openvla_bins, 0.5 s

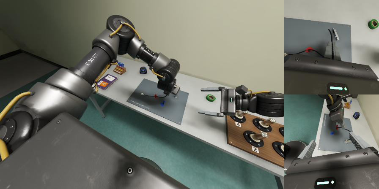R 305 31 483, -74 -2 67, 29 -91 29, 110. L 199 -29 655, 38 11 92, 81 45 -39, 3. Camera 600, 0 -65 -76

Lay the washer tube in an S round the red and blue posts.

128 128 128 128 128 128 255 99 181 113 127 171 182 0
